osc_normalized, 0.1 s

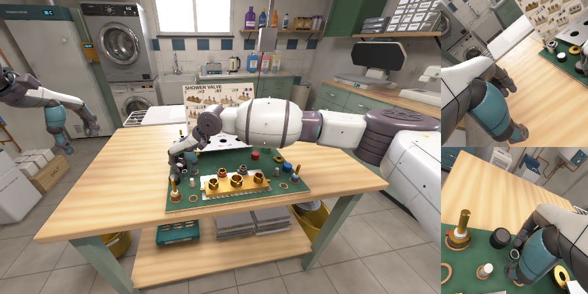R 751 41 45, -1 1 -100, 42 91 1, 24, tips 21 28 153, 23 89 155, 9 54 92. L 722 318 236, 1 0 -100, -98 18 -1, 75, tips 21 -11 154, 30 -105 155, 6 -106 154. Base. Head -10 33. Camera 239 -15 479, 83 -14 -55, -17 -99 0

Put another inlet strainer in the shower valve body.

[0.000, 0.000, 0.000, 0.000, 0.000, 0.000, 0.74, 0.000, 0.023, 0.000, 0.000, -0.023, 0.000, 0.000, 0.000, 0.000, 0.000, 0.000, 0.000, 0.000, 0.000, 0.000, -0.26, 0.000, 0.000, 0.000, 0.000, 0.000, 0.000, 0.000, 0.000, 0.000, 0.000, 0.000, 0.000, 0.000, 0.000]
